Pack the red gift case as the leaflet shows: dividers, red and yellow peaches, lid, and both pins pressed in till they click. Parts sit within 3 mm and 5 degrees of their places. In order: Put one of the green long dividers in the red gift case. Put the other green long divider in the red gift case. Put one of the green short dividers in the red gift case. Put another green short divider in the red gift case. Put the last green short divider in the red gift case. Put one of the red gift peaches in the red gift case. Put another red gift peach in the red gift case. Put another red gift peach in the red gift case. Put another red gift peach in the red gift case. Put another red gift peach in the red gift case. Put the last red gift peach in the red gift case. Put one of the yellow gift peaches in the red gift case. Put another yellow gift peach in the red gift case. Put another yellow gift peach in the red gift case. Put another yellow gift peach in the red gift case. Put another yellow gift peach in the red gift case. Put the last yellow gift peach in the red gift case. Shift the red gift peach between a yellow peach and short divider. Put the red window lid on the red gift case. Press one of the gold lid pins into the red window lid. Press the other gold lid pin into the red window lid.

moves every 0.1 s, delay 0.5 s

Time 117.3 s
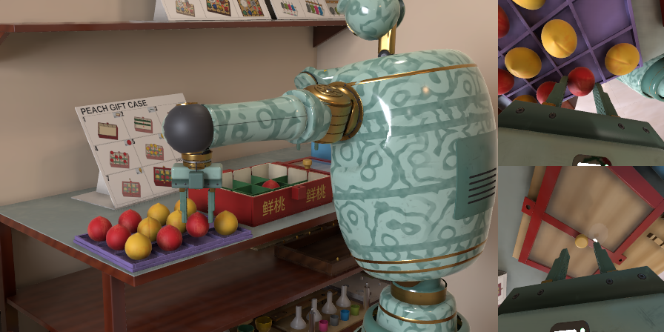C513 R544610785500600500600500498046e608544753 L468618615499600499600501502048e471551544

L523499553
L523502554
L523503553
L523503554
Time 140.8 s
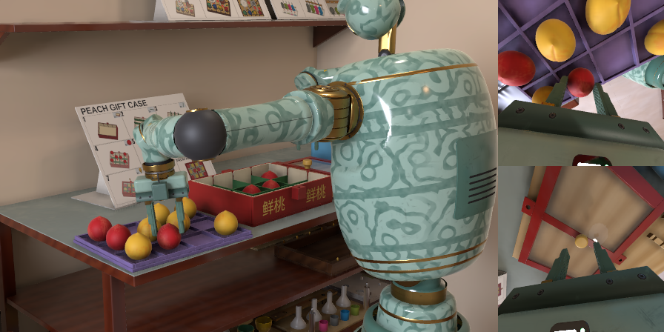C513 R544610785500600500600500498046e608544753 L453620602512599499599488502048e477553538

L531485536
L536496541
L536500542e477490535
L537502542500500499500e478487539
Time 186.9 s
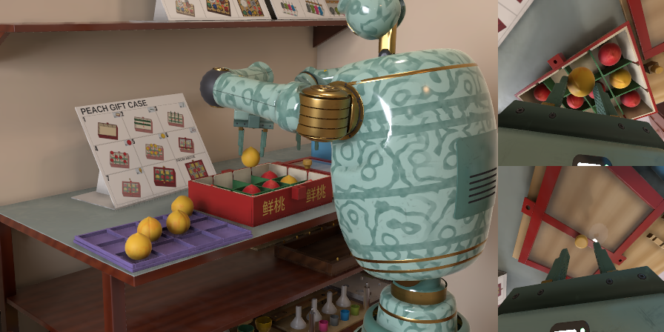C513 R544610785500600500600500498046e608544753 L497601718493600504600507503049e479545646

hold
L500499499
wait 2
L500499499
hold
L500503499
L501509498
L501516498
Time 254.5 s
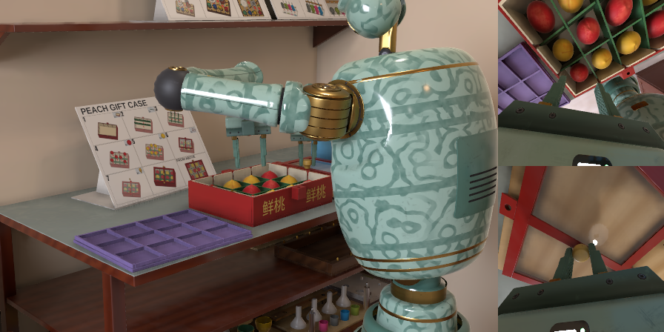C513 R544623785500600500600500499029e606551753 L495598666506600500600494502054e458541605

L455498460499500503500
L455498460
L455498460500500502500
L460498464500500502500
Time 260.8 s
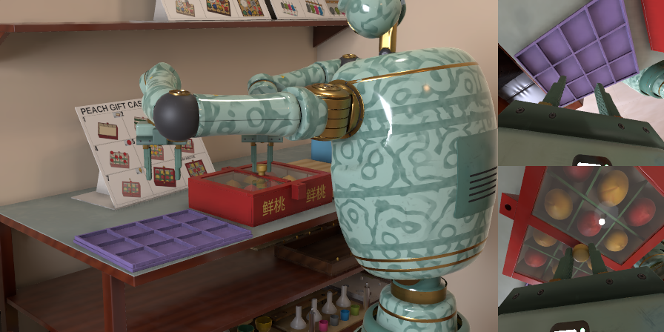C513 R505608699500600500600500500029e568542734 L448596624500600500600500502054e465547555

R500491500
R500484500
R501479500
R503478501500500500492
R512481509
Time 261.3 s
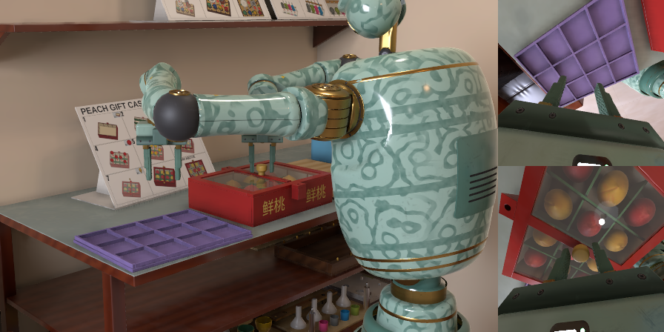C513 R505608699500600500600500500042e568542734 L448596624501600499600500502054e465547554

R522487518e523495517
R531498526
R536508530
R538514532
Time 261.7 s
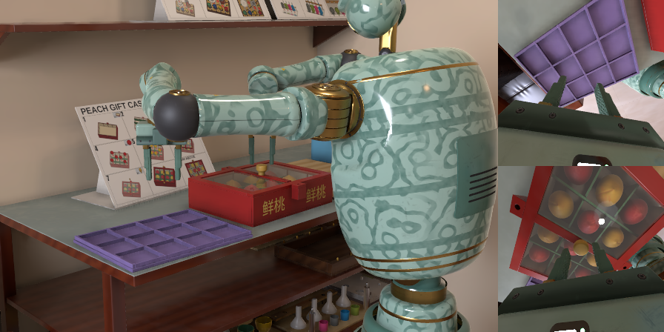C513 R505601699500600500600500500042e568539734 L448596624501600500600500502054e465547554

R538515531
R538515531500501499500
R538515531
R536514530
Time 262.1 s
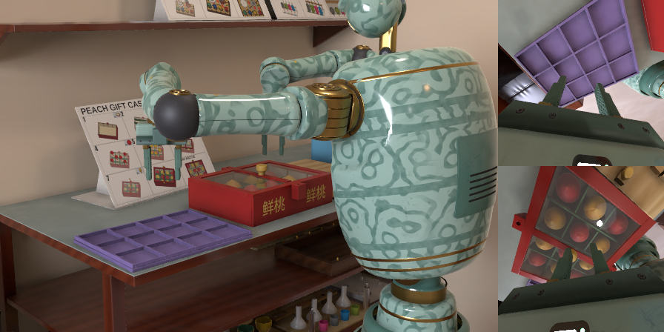C513 R515598708499600500600501500034e577536740 L448596624501600500600499502054e465547554

R534513528501500500500
R526510522
R517506514
R508502506
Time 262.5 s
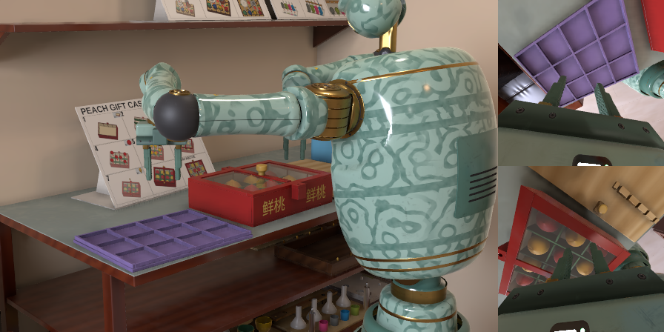C513 R531604721500600500600500500034e594539749 L448596624501600500600499502054e465547554

hold
hold
hold
R500509500
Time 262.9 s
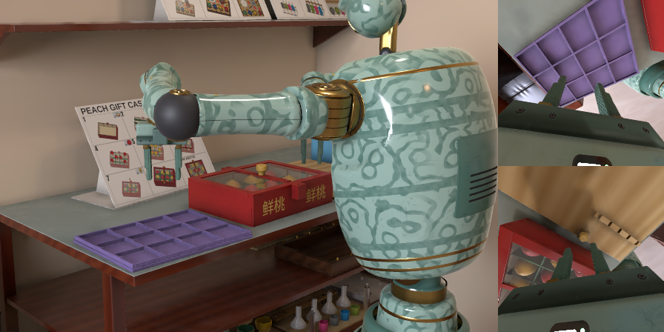C513 R542609731499600501600501500034e610542753 L448595624501600500600499502054e465547554

R500518500
R500523500
R499523499
R500519499
R500514500
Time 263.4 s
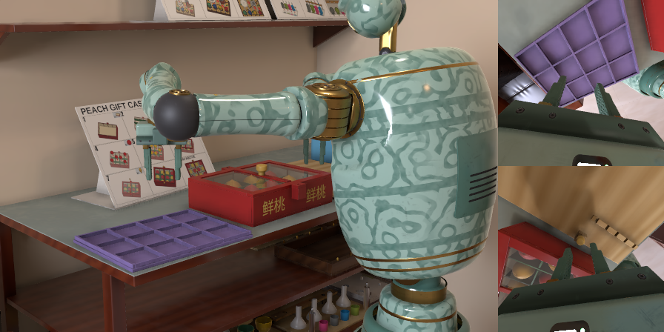C513 R544610732500600501600500500034e612542754 L448596624500600500600500502054e465547554

R500508500
R500504500
hold
hold
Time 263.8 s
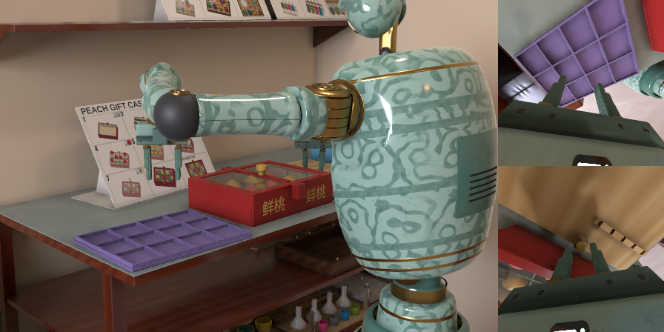C513 R544618732500600501600500500034e610547754 L448596624500600499600500502054e465547554

R501499500500500500466
hold
hold
R500500499
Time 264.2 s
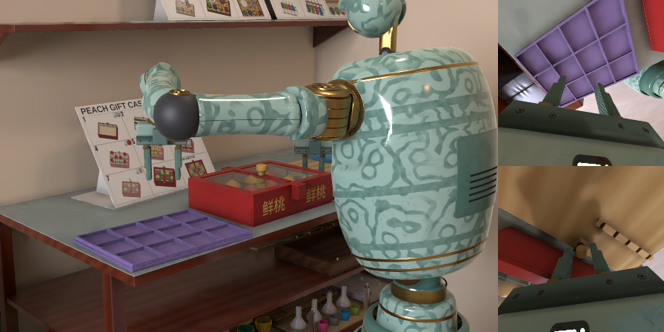C513 R544623732500600501600500500034e610549754 L448596624500600500600500502054e465547554

hold
hold
hold
R500492500
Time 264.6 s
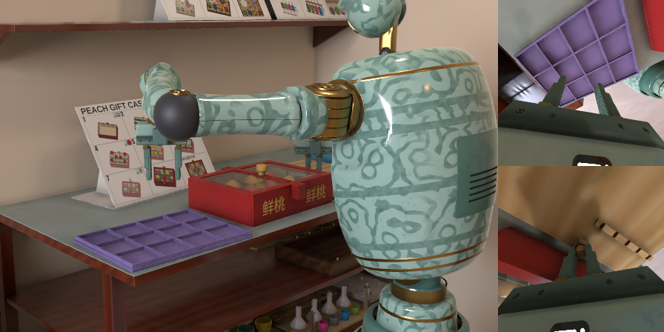C513 R544623732500600501600500500017e610549754 L448596624500600500600500502054e465547554

R500483500
R501473500
R501468500
R500465500
R499463499
R492460498
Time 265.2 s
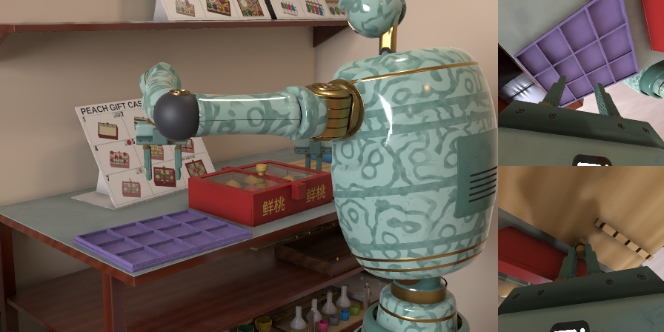C513 R544623732500600501600500500017e610548754 L448596624500600499600500502054e465547554

R483460497
R467472495
R455488493
R448500491500499500500
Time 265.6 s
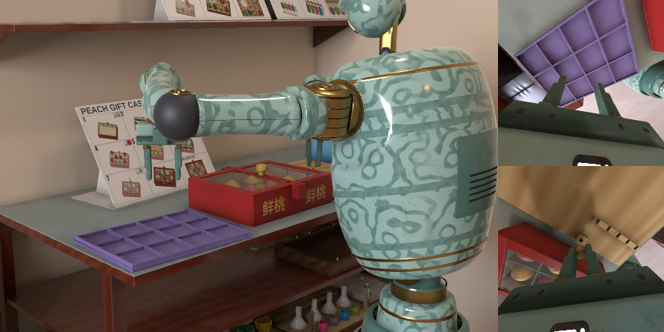C513 R544611732499600501600501500017e611542753 L448596624500600500600500502054e465547554

R448503491
R448504492
R447505492
R446506492
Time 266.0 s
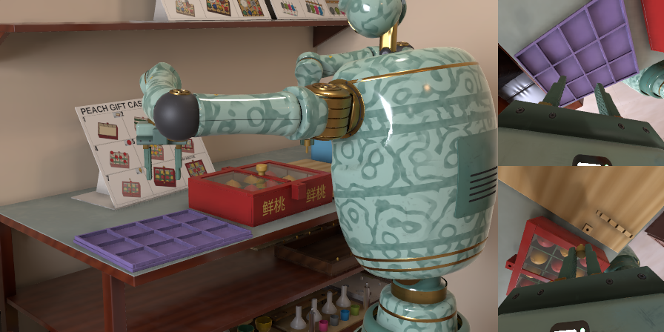C513 R536594731500600501600500500017e605534751 L448595624500600499600500502054e465547555

R448505492
R448505492
R451505492
R462504494501499501500
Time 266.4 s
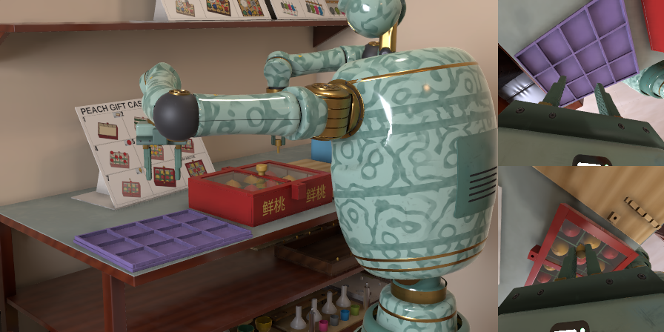C513 R515595728501600500600499500017e584534744 L448596624500600499600500502054e465547555

R476503497
R488501500
hold
hold
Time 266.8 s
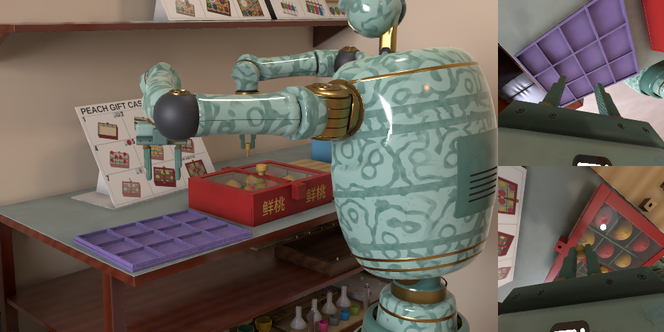C513 R493597724501600500600499500017e564537730 L448596624500600499600500502054e465547555

hold
R501506500
R501512500
R501513500
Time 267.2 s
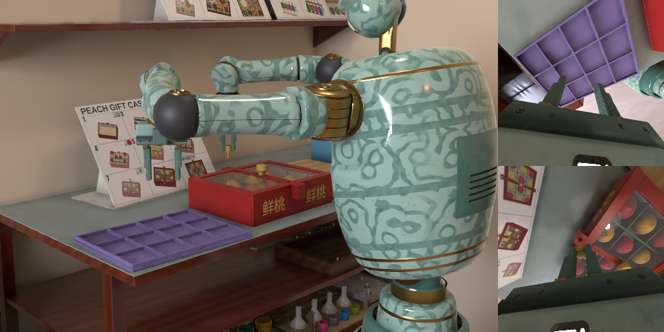C513 R482598722501600500600499501017e553541716 L448596624500600499600500502054e465547555

R501510500
R501508499500501501500
R501507499
R500507500
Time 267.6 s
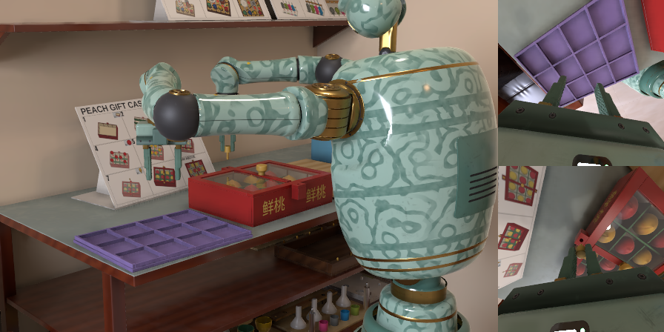C513 R481598723500600501600500501017e553542716 L448596624500600500600500502054e465547554

R500508500
R500509499
R500510500
R500511500 L500500500
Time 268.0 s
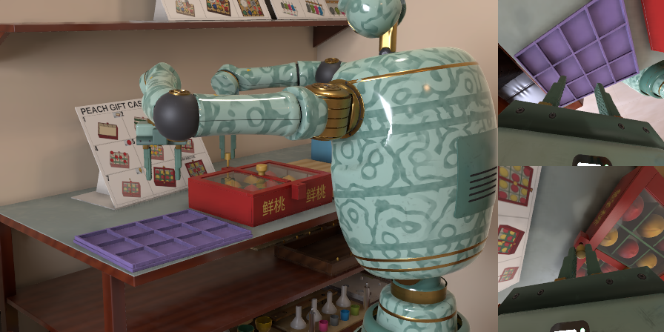C513 R482604723500600501600500501017e554544717 L448596624501600500600499502054e465547554

R500509500
R500509500
R500509500
hold
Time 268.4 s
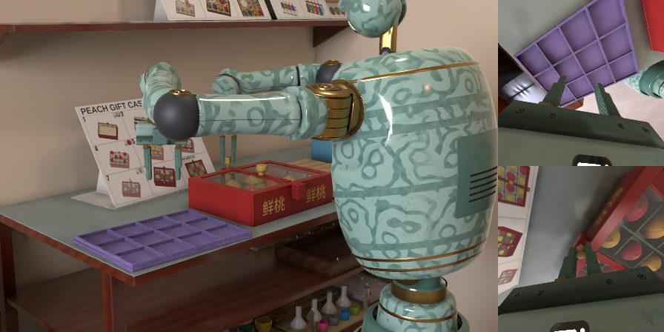C513 R482607723500600501600500500017e554546717 L448595624500600500600500502054e465547554

R500504500
hold
hold
R500501500
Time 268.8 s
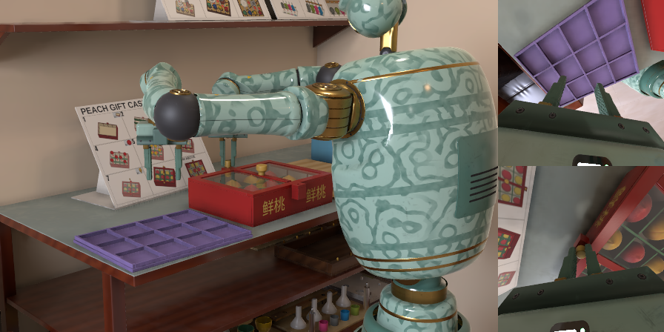C513 R482609723499600501600501500017e553547717 L448596624500600500600500502054e465547554

R500498500
hold
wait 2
R500498500500500500515
hold
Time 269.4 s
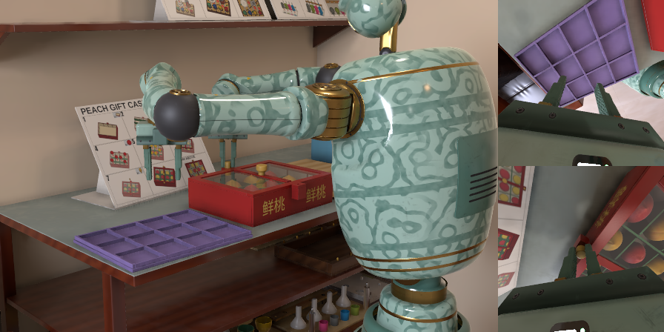C513 R482610723500600501600500500017e553548717 L448596624500600500600500502054e465547554

hold
hold
R501496500
R501489500
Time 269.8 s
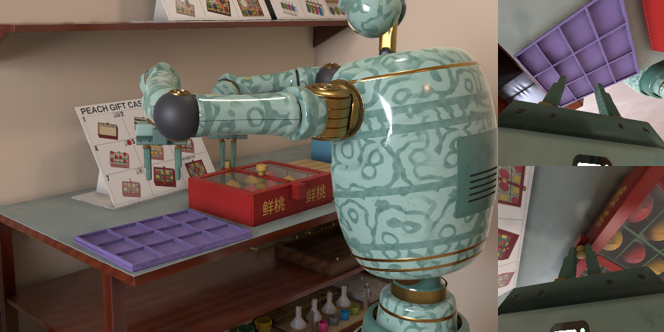C513 R482610723500600501600500500017e553547717 L448596624500600500600500502054e465547554

R501482500
R501478499
R508476503500502500503
R521475511500504500500
R535481519500507500500
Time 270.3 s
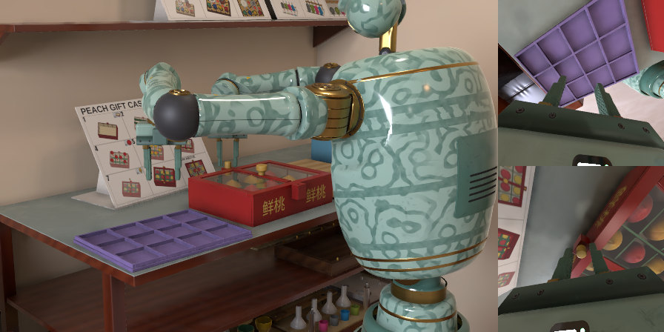C513 R481609723500600501600500500032e553547717 L448596624501600500600500502054e465547554

R546493524500508500500
R550503526499508500500e548498544
R552506527499507500500e549504540
R552507527500507499500e549504533
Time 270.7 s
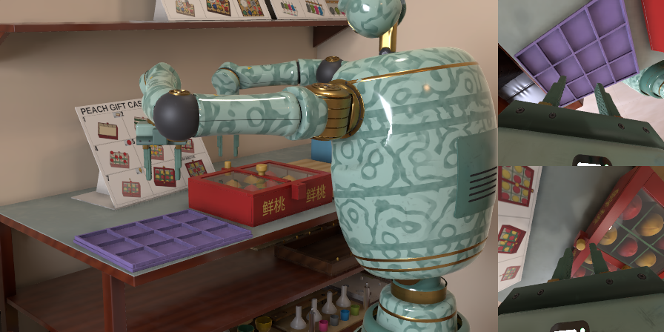C513 R482601723500600501600500499035e555542718 L448596624501600500600499502054e465547554

R552507527500508499500e549502527
R552507527499508499500
R552506527499508499500
R552507527500508499500
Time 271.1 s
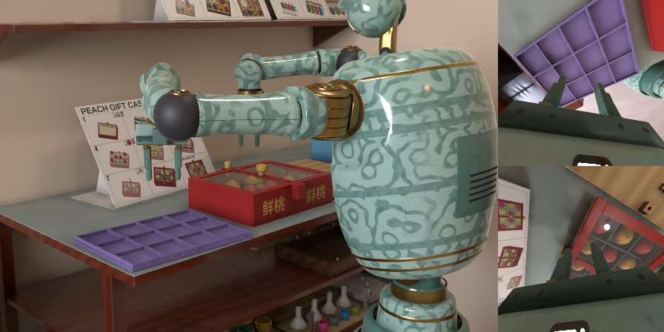C513 R499597732499600501599501489035e572537736 L448596624501600500600499502054e465547554

R551507527500508499500
R551507527500507499500
R551507527500507500500
R552507528500508500500
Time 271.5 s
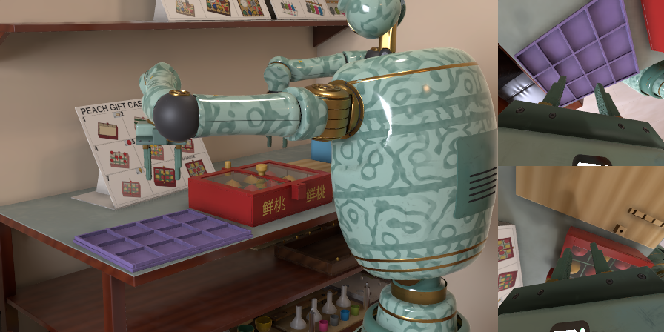C513 R520599743499600501598501479035e592538748 L448595624501600500600499502054e465548554

R552506527500508499500
R552506527500508499500
R551506527500507499500
R550507527500507499500
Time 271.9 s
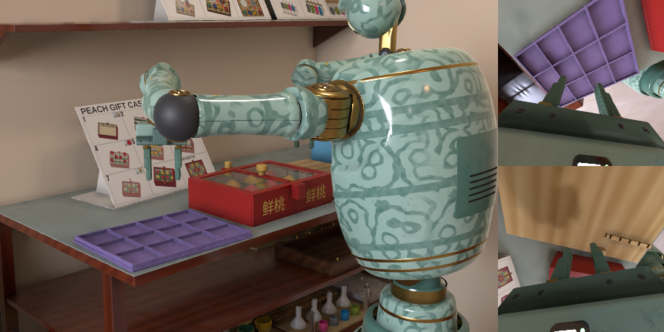C513 R541602755499600501595501468035e613539753 L448596624501600500600499502054e465548554

R551507527500508499500
R550506527500508500500
R549505526500507500500
R542505522500506500500
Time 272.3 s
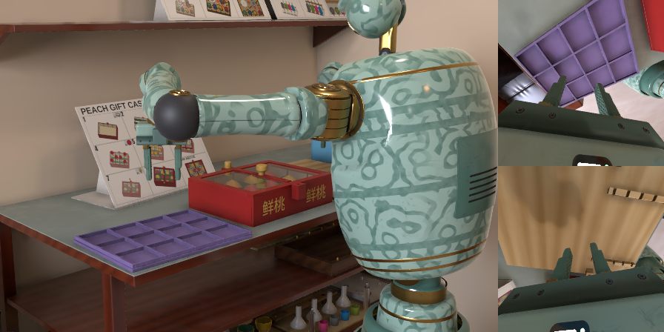C513 R562605766499600501591501458035e633542753 L448596624501600500600499502054e465548554

R531504515500505499500
R518502509
R507500504
hold
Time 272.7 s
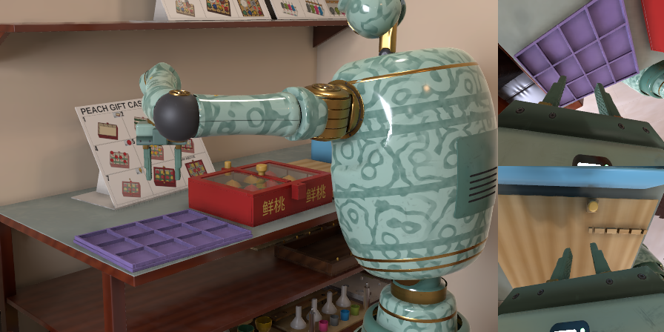C513 R581608776500600500586501449035e649545749 L448596624501600500600499502054e465548554

hold
hold
hold
hold
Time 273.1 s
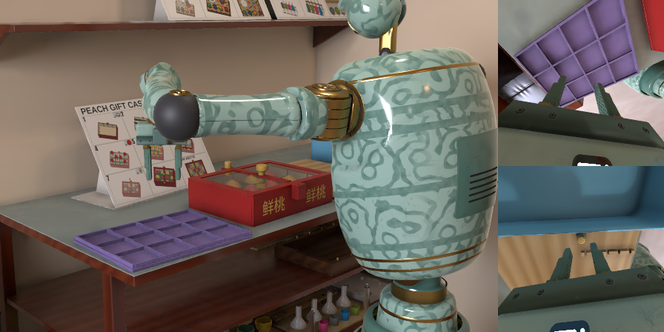C513 R597610785500600500582500442035e657547745 L448596624500600500600500502054e465548554

hold
R500499499
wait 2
R500500500
R500501500
R500509499
R500517499
R501523499
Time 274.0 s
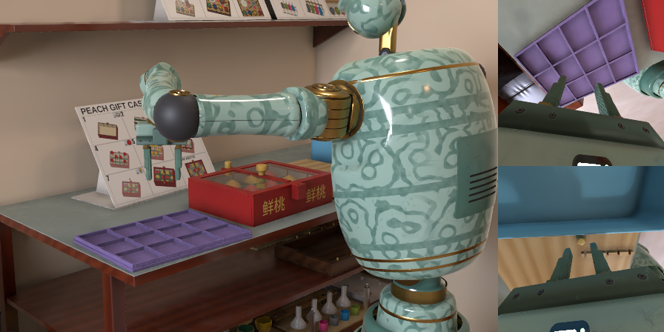C513 R597610785500600500582500442035e657547745 L448596624500600499600500502054e465548554

R501523500
R500520500
R500515500
R500509499
hold
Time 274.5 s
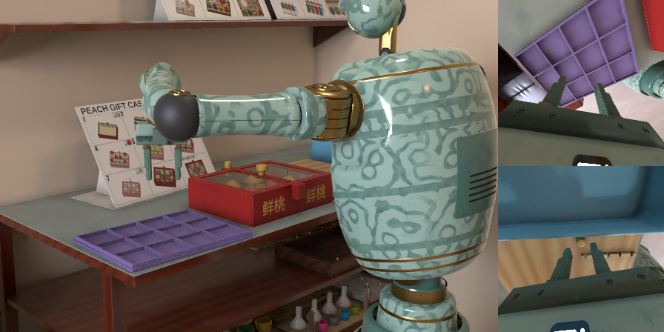C513 R597613785500600500582500442035e656548745 L448596624500600500600500502054e465548554

R500500500
hold
R500500500500500500465
hold
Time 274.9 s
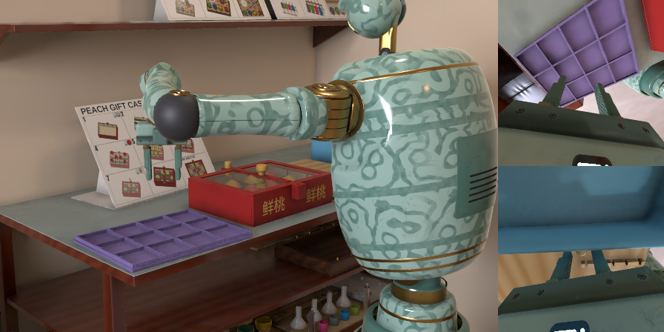C513 R597622785500600500582500442035e655550746 L448596624500600499600500502054e465548554

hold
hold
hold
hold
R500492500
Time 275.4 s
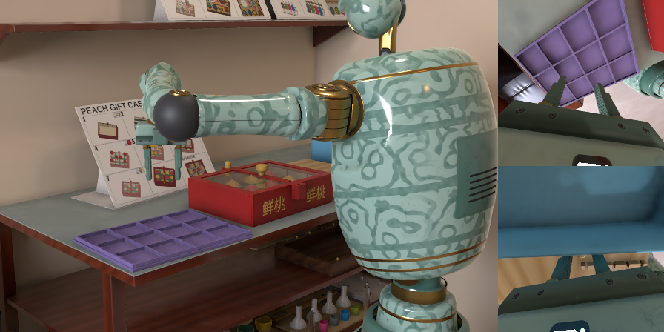C513 R597623785500600500582500442023e655550746 L448596624500600500600500502054e465548554

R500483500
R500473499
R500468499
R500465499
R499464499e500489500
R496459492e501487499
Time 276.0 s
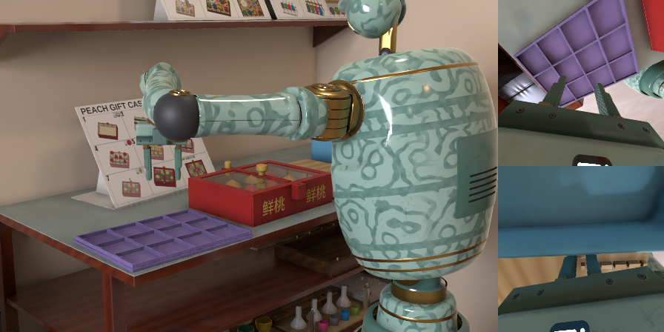C513 R597622785500600500582500442017e655550746 L448596624500600499600500502054e465548554

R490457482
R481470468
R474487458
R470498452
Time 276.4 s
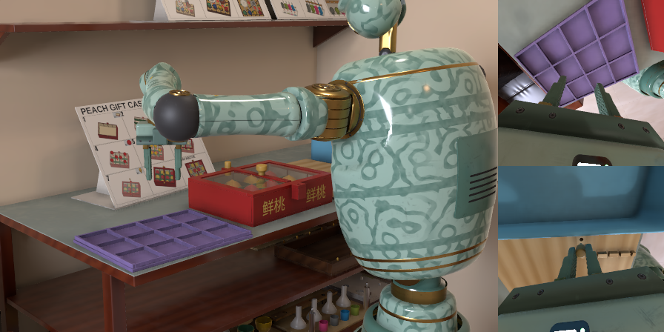C513 R597611785500600500582500442018e657548745 L448596624500600500600500502054e465548554

R469502450
R469503449
R470503450
R469502450
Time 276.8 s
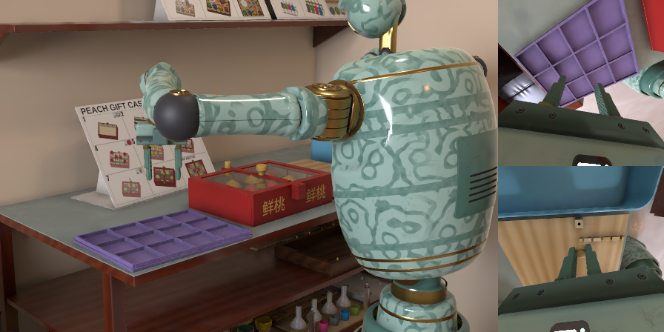C513 R592594778500600501582501442017e657543745 L448596624500600499600500502054e465547554

R469503449e466491510
R469503449
R469502449
R470503450499499501500
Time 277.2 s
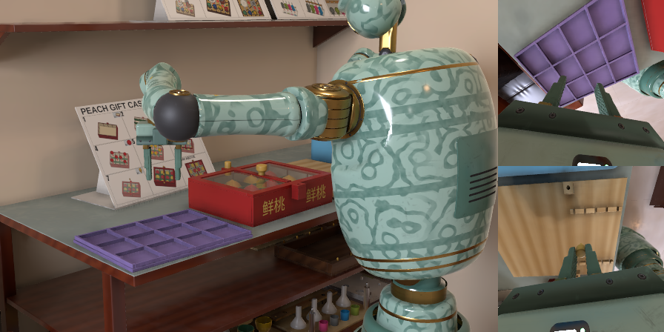C513 R580594758500600501582500442017e651542748 L448596624500600499600500502054e465547554

R470503450
R469503449
R469502449
R469502449
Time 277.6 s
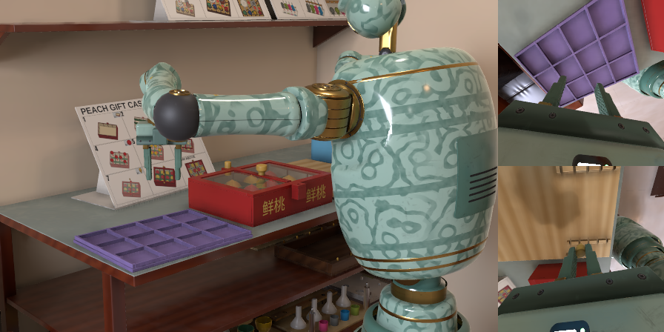C513 R567595738500600501582500442017e638539752 L448596624500600499600500502054e465547554

R469502450
R469503449
R469503449
R470503449
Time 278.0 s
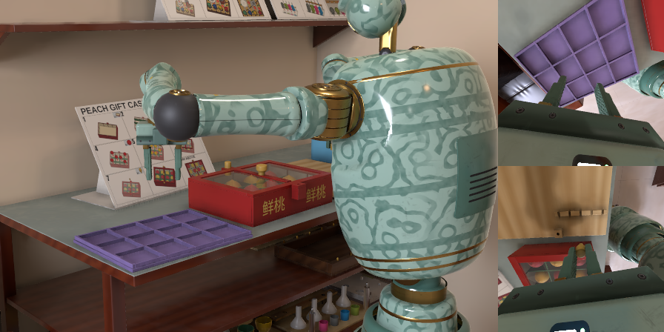C513 R555596717500600501582501443017e617537753 L448596624500600499600500502054e465547555

R472502452
R478502462
R485501474
R493501487
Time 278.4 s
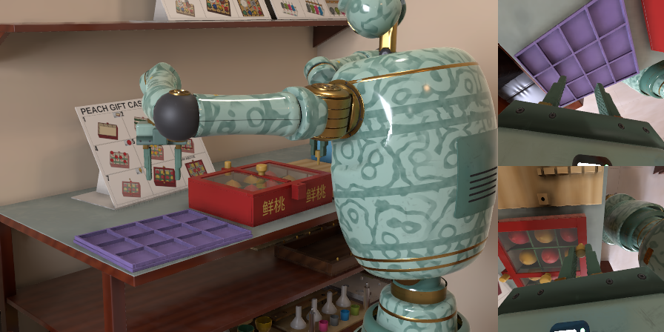C513 R542597697500600501582501443017e592538748 L448596624500600499600500502054e465547555

R498500495
hold
hold
R500506499
